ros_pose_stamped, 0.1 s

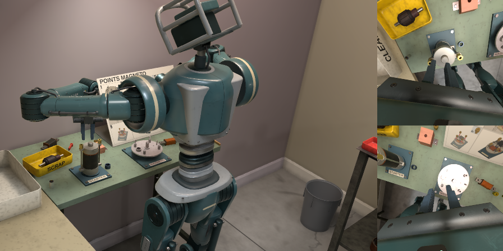R 358 -46 1008, 25 15 -96, 51 -86 0, 30. L 389 210 1001, 0 0 -100, -40 -92 0, 22. Base. Camera -1000 973 1891, 65 -61 -46, -64 -76 11
right_pose: {position: {x: 0.3584, y: -0.0457, z: 1.0081}, orientation: {x: -0.953, y: -0.264, z: -0.144, w: 0.038}}
right_gripper: {position: 0.0300}
left_pose: {position: {x: 0.3891, y: 0.2098, z: 1.0006}, orientation: {x: 0.979, y: -0.204, z: 0.002, w: 0.001}}
left_gripper: {position: 0.0221}
base: {forward: 0.0000, left: 0.0000, turn_left: 0.000}

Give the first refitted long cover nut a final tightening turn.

right_pose: {position: {x: 0.3583, y: -0.0457, z: 1.0079}, orientation: {x: -0.953, y: -0.264, z: -0.144, w: 0.038}}
left_pose: {position: {x: 0.3890, y: 0.2283, z: 0.9966}, orientation: {x: 0.991, y: -0.135, z: 0.002, w: 0.001}}
base: {forward: -0.0001, left: 0.0000, turn_left: 0.000}
